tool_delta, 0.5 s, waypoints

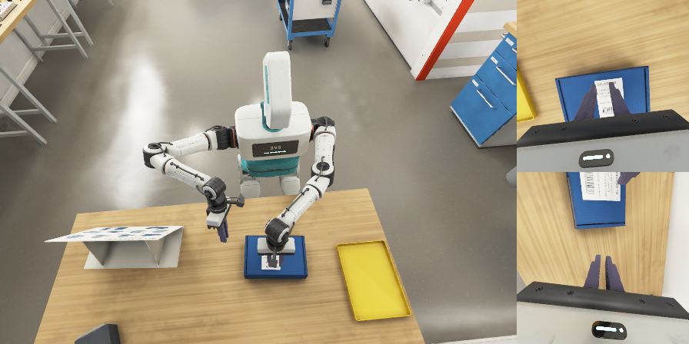R -160 983 328, 2 94 -34, -22 -33 -92, 12. L 41 1034 239, 0 99 -17, -100 0 0, 30. Base. Camera 1960, -2 84 54, 100 2 0

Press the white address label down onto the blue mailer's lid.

R469519499509494515500 L498515536500501500500 B500500500
